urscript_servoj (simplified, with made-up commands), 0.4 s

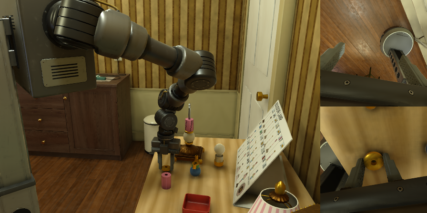R joints 70 10 -123 86 -53 -17 -55, 429 -112 783, 0 0 -100, 66 -75 0, 37. L joints 1 133 3 127 -63 35 136, 333 477 1273, 0 0 -100, 0 -100 0, 110. Torso joints 869. Base. Camera -174 -912 1364, 56 77 -31, 81 -59 -1
right: servoj([1.2189, 0.1712, -2.1380, 1.4973, -0.9248, -0.3023, -0.9609])
right: rq_move(169)
left: servoj([0.0215, 2.3158, 0.0440, 2.2206, -1.1061, 0.6098, 2.3776])
left: rq_move(0)
set_torso([0.869])
set_base([0.000, 0.000, 0.0000])

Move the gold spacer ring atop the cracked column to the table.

right: servoj([1.1969, 0.1653, -2.1459, 1.4642, -0.9040, -0.3048, -0.9837])
right: rq_move(178)
left: servoj([0.0200, 2.3159, 0.0443, 2.2197, -1.1059, 0.6098, 2.3773])
set_base([0.000, 0.000, 0.0002])
